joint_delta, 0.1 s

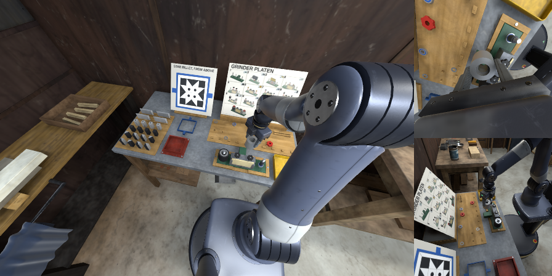R joints -6 25 100 0 55 56, 442 40 145, 0 0 -100, -77 -64 0, 54. Torso joints 467. Base. Camera 12 170 703, 57 13 -81, 22 -97 0

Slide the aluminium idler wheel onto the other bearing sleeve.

R561450560497493441493
